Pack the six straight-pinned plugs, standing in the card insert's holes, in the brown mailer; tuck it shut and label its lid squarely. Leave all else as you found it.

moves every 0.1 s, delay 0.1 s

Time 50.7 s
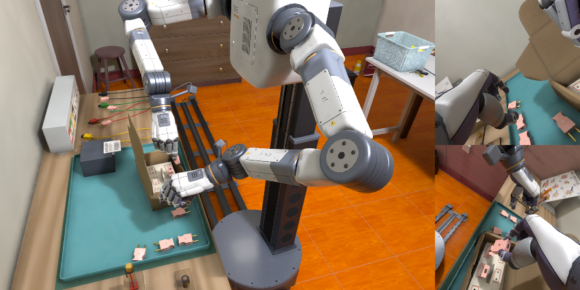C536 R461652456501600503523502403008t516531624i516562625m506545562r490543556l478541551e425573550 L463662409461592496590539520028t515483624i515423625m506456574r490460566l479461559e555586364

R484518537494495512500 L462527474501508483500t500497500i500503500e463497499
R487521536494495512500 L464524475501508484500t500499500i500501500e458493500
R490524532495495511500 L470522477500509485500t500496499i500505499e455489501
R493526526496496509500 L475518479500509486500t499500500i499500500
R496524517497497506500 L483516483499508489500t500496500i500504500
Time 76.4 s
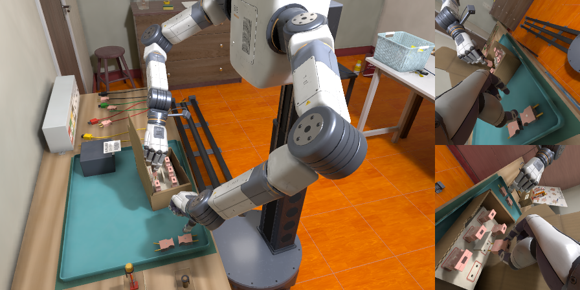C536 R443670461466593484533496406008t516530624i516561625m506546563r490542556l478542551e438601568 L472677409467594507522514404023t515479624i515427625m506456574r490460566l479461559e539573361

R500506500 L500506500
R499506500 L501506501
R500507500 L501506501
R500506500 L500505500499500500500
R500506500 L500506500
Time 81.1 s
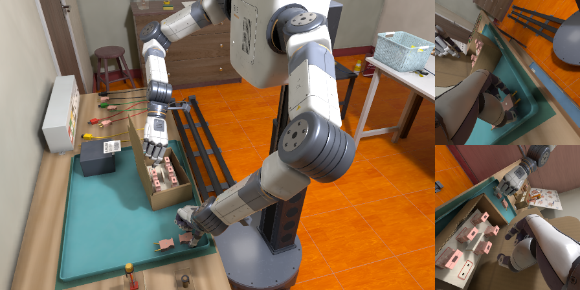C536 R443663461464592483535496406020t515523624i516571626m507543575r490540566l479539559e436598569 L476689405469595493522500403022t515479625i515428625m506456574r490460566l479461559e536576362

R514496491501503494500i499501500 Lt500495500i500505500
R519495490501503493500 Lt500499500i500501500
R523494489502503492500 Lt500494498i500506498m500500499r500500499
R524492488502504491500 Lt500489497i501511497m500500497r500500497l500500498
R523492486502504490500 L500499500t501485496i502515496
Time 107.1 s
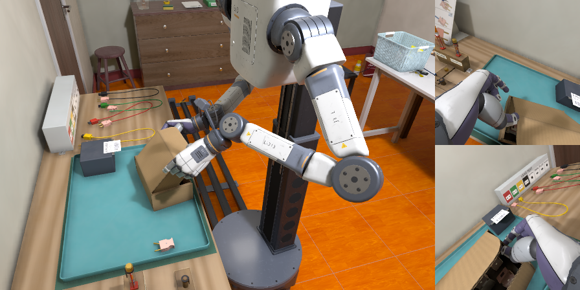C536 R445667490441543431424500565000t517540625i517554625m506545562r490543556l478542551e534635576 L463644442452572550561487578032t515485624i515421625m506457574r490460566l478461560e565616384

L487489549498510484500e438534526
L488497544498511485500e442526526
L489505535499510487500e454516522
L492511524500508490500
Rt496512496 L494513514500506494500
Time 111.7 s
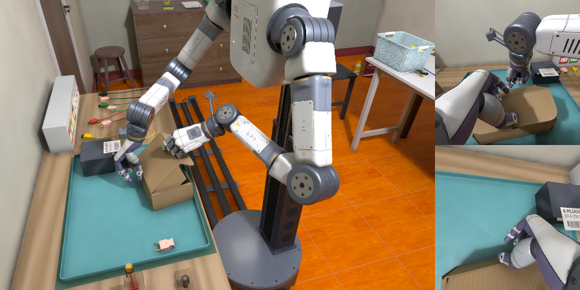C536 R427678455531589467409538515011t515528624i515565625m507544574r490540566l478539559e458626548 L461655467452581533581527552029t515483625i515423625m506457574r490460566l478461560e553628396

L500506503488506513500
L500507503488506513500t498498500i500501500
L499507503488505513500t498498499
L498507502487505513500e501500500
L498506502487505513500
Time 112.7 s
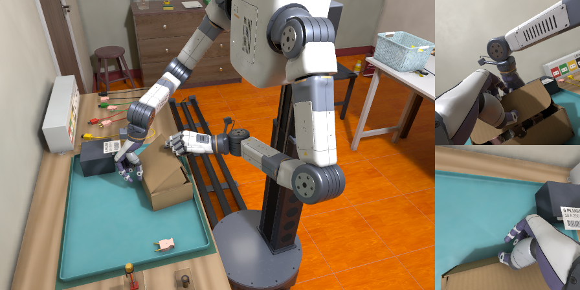C536 R427678455531589467409538515011t515528624i515565625m507544574r490540566l478539559e458626549 L460659469423563513564575517026t516481624i515424626m506457574r490460566l478461560e556629398

L497505499493500513500t500496499i501506499m500500499r500500499l500500499
L497504499494500512500t499500500i500501500m500500501r500500501l501500500
L497502499496500509500
Rt499499501 Lt498501500m500500501r500500501
hold
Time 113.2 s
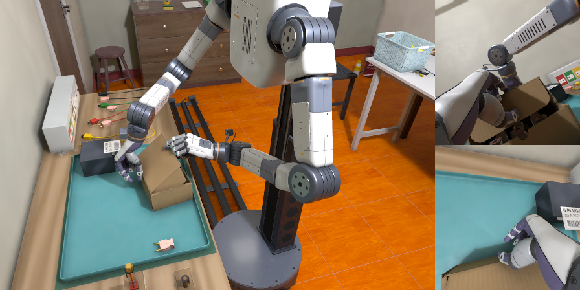C536 R427678455531589467409538515011t516529624i515565625m507544574r490540566l478539559e458626549 L459660469414551509552585510024t516480624i515425625m506457575r490460566l479461559e554630400

Lt498501500
hold
L498502499499500501500t498501501
Rt498499500 L499505499499500503500
L501508500498500504500t497502501
Rt498499499 L504511502498500504500t497502500
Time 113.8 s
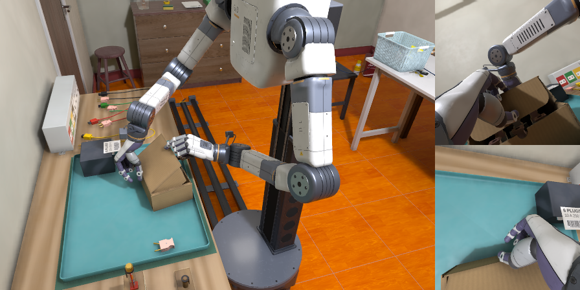C536 R427678455531589467409538515011t515528625i515565625m507544574r490540566l478539559e458626549 L459661469413549509550586509026t516481625i515424626m506457575r490460566l479461559e554631400

L505512502500500501500t497503500i500501500
L504510500502500496500
L503506499504500492500t498501499
L503505499505500490500i500502499
R498499499 L503505499504500490500i500503499
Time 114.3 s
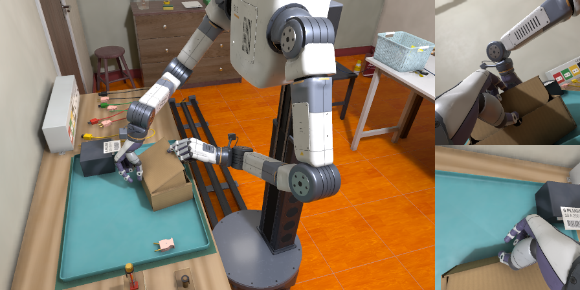C536 R427678455531589467409538515011t515529624i515565625m507544574r490540566l478539559e458626549 L462666470417554511555582512030t514484624i515422626m506457575r490460566l479461559e556631401

R493497497 L502504499504500491500t500499500
R491491499500499503500 L502503500504500492500t502494500i501508500m500500499r500500499l500500499e500498496
R491483505499498508500t501500500 L501502500503500493500t502490499i501513499m500500497r500500497l500500497
R492480512498497513500 L501503500503500493500t502490499i501514499
R492483518497497516500 L501503501503500493500t501503500i500502500m500500501r500500501l500500501
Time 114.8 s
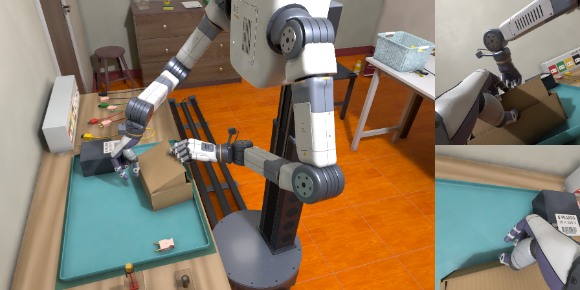C536 R423673456526591467406531513012t514528624i515565625m507544574r490540566l478539559e456625549 L463667470424563514565574516021t515477624i515425625m506457573r490460565l479461558e557630399

R493489522497496519500 L502502501504500493500t500507501i499498500r500500502l500500502
R493493523497495520500e503498534 L502502501504500493500
R493494523497495520500e504497534 L501502500503500493500
R494496524497495519500e507497535 L500502500503500492500
R494498524496495519500e510498534 L500503500503500492500i500503500
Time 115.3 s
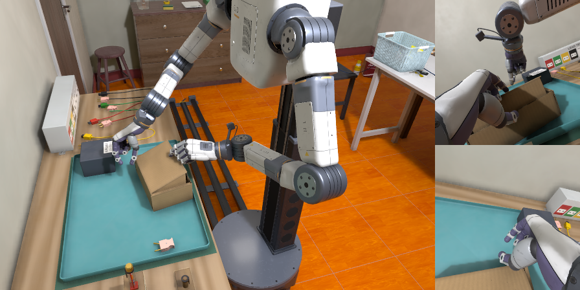C536 R418668468495593463400496504012t515528624i515565625m507544574r490540566l478539559e458624568 L464668470433572518574564521028t515482624i515421625m506457574r490460566l479461559e557629398

R495499525496495519500e511497534 L500502500504500493500i500504500
R495500525497495519500 L500502500504499493500
R495501526497495520500 L499502499503500493500i500505500
R496502526496494520500 L499503499503500493500
R497503527496494519500 L499503500503500493500i500505500
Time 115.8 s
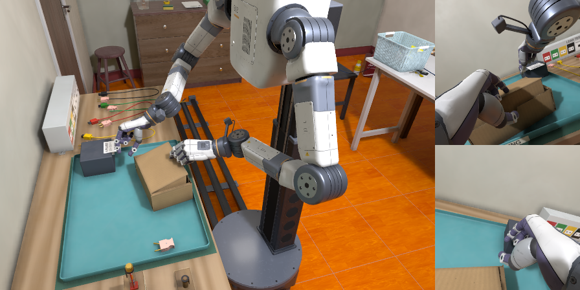C536 R415668480470585457406466497012t515528624i515565625m507544574r490540566l478539559e463623582 L464669470441578522581554524027t515482624i515424626m506457574r490460566l479461559e557628397

R496503527496494519500e514494526 L500502500503500494500
R496504528496494520500e513493523 L501503500502500495500
R497505527497494520500e512493520 L501504500
R498507527497493519500e510494517 L500504501
R497508527497493519500 L501504501
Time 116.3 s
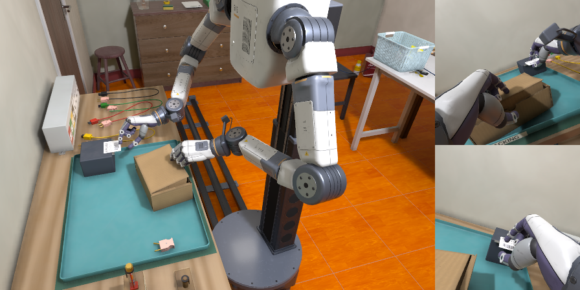C536 R413669493449569449424436490012t515528624i515565625m507544574r490540566l478539559e471620595 L465670470447581525585547526027t515482624i515425626m506457574r490460566l479461559e556628396

R496509527497493518500 L501505500i501503499
R496508522497493516500
R495507517497494512500
R495505509498496508500
hold
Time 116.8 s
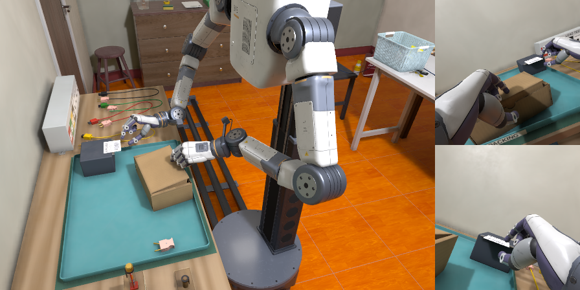C536 R411673505439551439445418485012t515528624i515565625m507544574r490540566l478539559e472618598 L465672470447581525585547526027t515482625i515425625m506457574r490460566l479461559e556628397

L500501501i500503500
hold
hold
R492500498 L500504500i500503500
R485500496 L500507500
R483499495 L500509500
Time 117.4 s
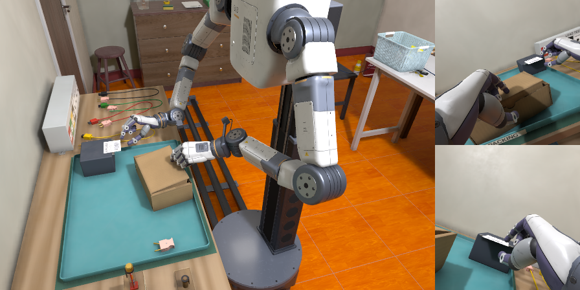C536 R410673504439550439446417485012t515528624i515565625m507544574r490540566l478539559e472618598 L465672471447581525585547526027t515482625i515425625m506457574r490460566l479461559e556628397

R486500496 L500509500
R492500497 L500508500
Rt500504500i500495500 L500506500
R500500500 L500506500
Ri500495500 L500505500
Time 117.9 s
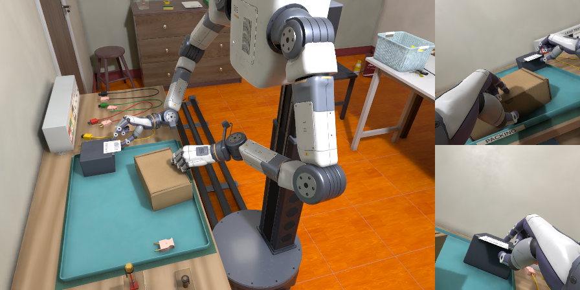C536 R404673503439550439446417485011t515528624i515565625m507544574r490540566l478539559e469618595 L465676471447581525585547526026t515482625i515425626m506457574r490460566l479461559e557629398

Rt500503500i501495500 Li499502500
Rt500503500i501495500 L499503500
Ri501495500 L498500500i499503499
R499500500t500503500i500495500 L498495499
Rt500503501i500495500 L498489499
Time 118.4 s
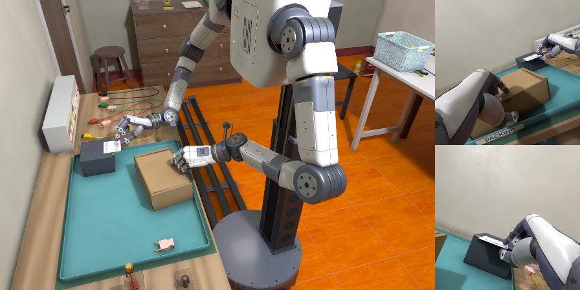C536 R404673503439550439446417485002t515534624i516557626m507544574r490540566l478539559e470618595 L465676471447581525584547525027t515482625i515424626m506457574r490460566l479461559e557629398

Rt500503501i500495500 L499484500i500501500
Rt500504500 L500484500i500499501e497497495
Rt500506500i500498500 L500487500e497497495
Rt500506498i501494498 L500493500i500499500
Rt501513495i502486495m500500498r500500498l501500498 L500497500
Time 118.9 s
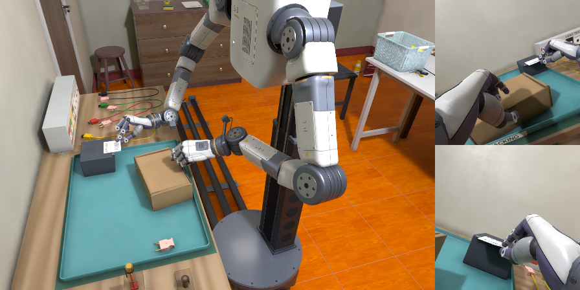C536 R404672503439550439446417485000t515537625i516552626m507544574r490540566l478539559e470618595 L465670471447581525585547526026t515482625i515425626m506457574r490460566l479461559e556628396

Rt502519492i504477490m500500497r500500497
Rt502519492i504476489m500500497l501500497
R500502500501499500500m500500497r500500497
R501502500i504478490m500500497r500500497l500500498
Rt502519492m500500497l500500498
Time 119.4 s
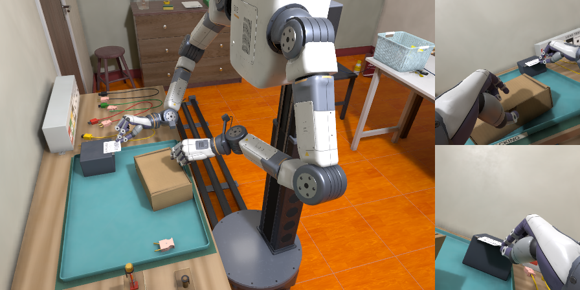C536 R404672503439550439446417485000t515540624i518550625m507544571r490540563l479540556e469618595 L465669471448581525585547526027t515482625i515425625m506457574r490460566l479461559e556628396

R500501500501500498500m500500497r500500497l500500498
R498498499502500494500
R496496499503500491500i504479490m500500497r500501497l500501498
R495495499503500489500
R494494498504500488500m500500497l500501498
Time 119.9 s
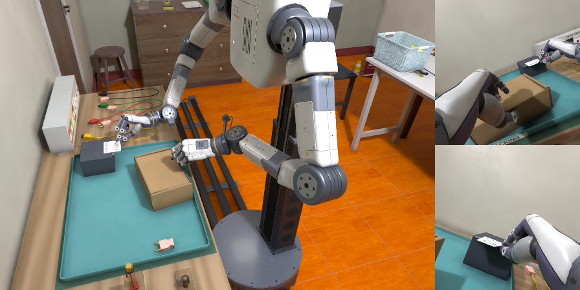C536 R403671503442555440441421483000t515540624i517549625m507544566r490540559l479540553e469616597 L465669471447581525585547526027t515482625i515425625m506457574r490460566l479461559e556628396

R495494498504500489500r499501498
R495495498503500491500
R495495499502500492500t502519492m500501499l500501499
R496495499501500494500r500502499
R496494499
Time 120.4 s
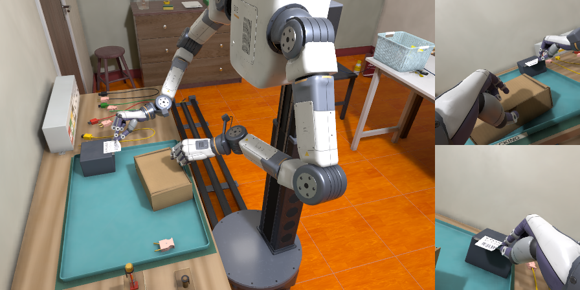C536 R402669502455569443427435479000t516540624i517549625m507545563r490542556l478541551e467612601 L465669471447581525585547526027t515482625i515425625m506457574r490460566l479461559e556628396

R496494500
R495495501
R495494502
R495494502
R496494501500500501500
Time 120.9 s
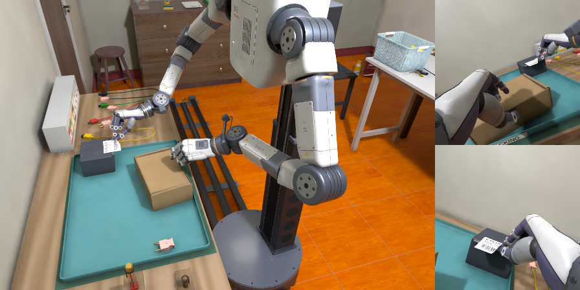C536 R401668502456570444426436479000t515538624i517548625m507545563r490543556l478542551e467611602 L465669471448581525585547526027t515482625i515425625m506457574r490460566l479461559e556628396

hold
R501501500t503517494i503484493
Rt502514495i502487495
hold
Rt503511496i502490496
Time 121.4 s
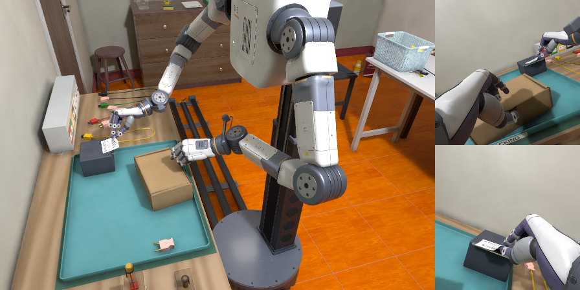C536 R400667502455570444427436479000t515539624i517549625m507545563r490543556l478542551e466610602 L465669471447581525585547526027t515482625i515425625m506457574r490460566l479461559e556628396

Rt502509497i501493497
R500498500499500502500 L500499499500501501500t500489500i500511500
R500494500498500505500 L498497497499503502500t500494499i501504500m500500499
R502490500497500509500t503511496i501494498 L498495494499506504500t500496500m499500500
R505487500497500512500 L498492492499508505500t500496500i500505500
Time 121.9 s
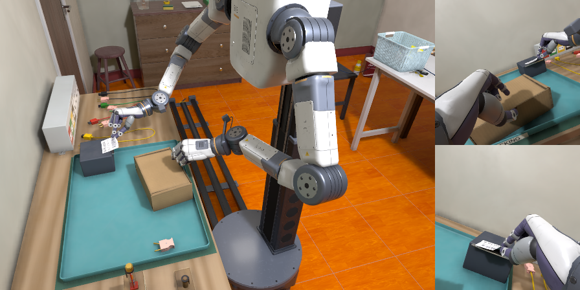C536 R400665502452566442430432480000t515538624i517548624m507545563r490543556l478542551e467611602 L464668470447581526584549523017t515475624i515431625m506457574r490460566l479461559e556626394

R513487495497500511500 L500491491499509506500t500497500i500504500
R523491488497499506500 L500489489499509507500t500496500
R535497480 L499488486499509507500t500495499i500504499m501500500
R543500474498498500500e509513492 L497487483499509507500t501488497i501512497m501500497r500499498l500500498
R547502471497497499500e510515489 L494489480498510507500t500497499i500503499m501500500r500499500l500501500
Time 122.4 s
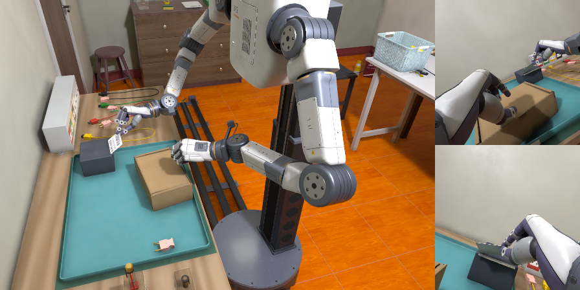C536 R408661498445558440438423482000t515538624i517549625m507545563r490543556l478542551e470614601 L464664465443576532581557511011t515472624i516434625m506457574r490460566l479461559e558620387

R547502471497497499500e512517488 L491492476497510506500t501492498i501508498m500500498r500499498l500500499
R548503471497497499500e515519487 L486496473495509505500t500502501i500497501m500500502r500500501l500500501
R549501471497497499500e515519485 L482500473494508504500t500495499i501505499m500500499r500500498l500499499
R548500472497497499500 L480503476493507504500t499507502i499494502m500500502r500501501l500500501
R545499473498497499500 L480506482492507503500
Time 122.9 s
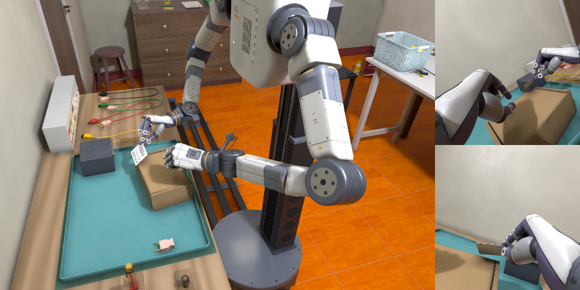C536 R435661482449555434438423483000t515538624i517549625m507545563r490543556l478542551e478624593 L457660453441572537575565492000t516464623i517442623m507457573r490459564l478460558e556610377

R538500477498498499500 L482507491492507503500r500500502
R531502481498498499500 L485506498492508503500
R519507488500499498500 L489505503493509504500
R507512495502499496500 L492503506494509504500
R500514499504500492500 L494501506495508504500
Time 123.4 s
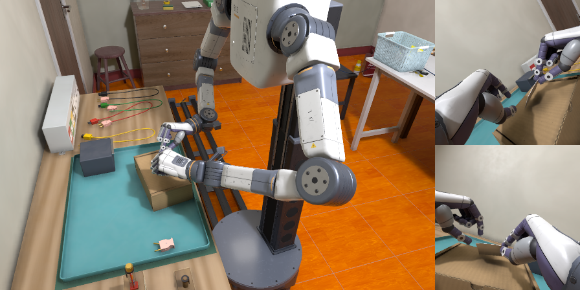C536 R450662472452555431437424483000t515538624i517549625m507545563r490543556l478542551e484630588 L450663449442573535569567475009t515470624i515437625m507457575r490460566l478461559e550610377

R497513499505500489500 L496499504496507504500
R497510498506500488500 L497499501497506503500
R497508498506500488500 L497499499498505502500
R498505499504500491500e494498500 L498499498499503501500
R499503500502500495500
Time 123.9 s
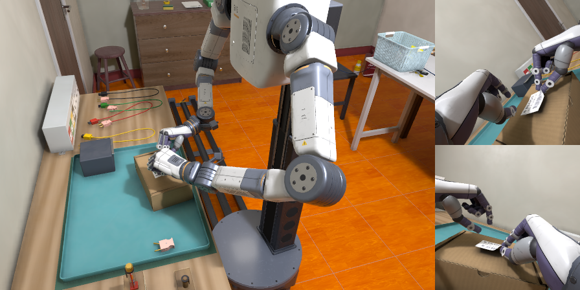C536 R449669471463568436425438478000t515538624i517549625m507545563r490543556l478542551e484630588 L448663451441572537562569463009t515471624i515437625m507457575r490460566l478461559e544608375

R500501501 L500500500500501500500
hold
hold
R500500501500501496500 L498504505
R499500501499501492500 L495508510
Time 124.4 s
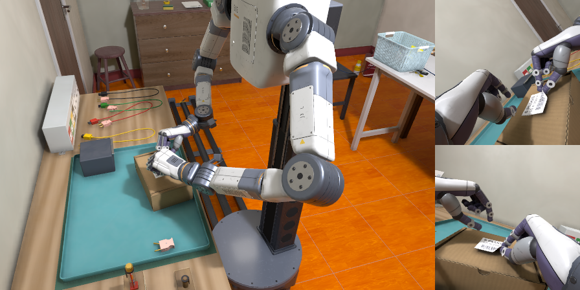C536 R449670471466570438422442477000t515538624i517549625m507545563r490543556l478542551e483630588 L447663451442572538561569461009t515471624i515437625m507457575r490460566l478461559e543607375

R498502501500501491500 L494511513
R497503500502501492500 L495510511499499500500
R498503499502500494500 L497509507
R499502499502500496500t503508498i501495498 L499508502
R499501500503500495500t501503499i500498499 L500507500
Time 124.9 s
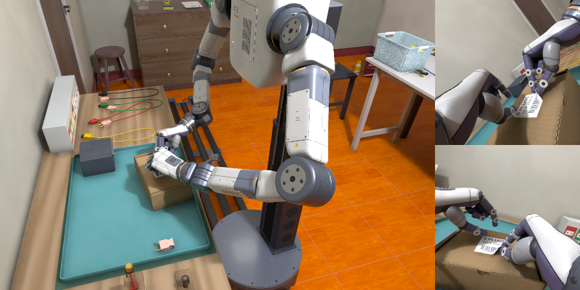C536 R449671472475575439415453477000t515538624i517549625m507545563r490543556l478542551e481629588 L445668456442572537561569461009t515471624i515437625m507457575r490460566l478461559e541612379

R499500499505500491500t500499500i500501500 L500506500
R497500498507500486500t500497500i499504501 L500506499
R496500498508500484500t500495500i499506502 L500506499
R496500498509500482500t501491500i498516501m500499505r500498504l500498504e474491493 L499505500t500504501
R496501498509500482500t501490500i498516500m500499506l500499503e472490491 Lt499506501
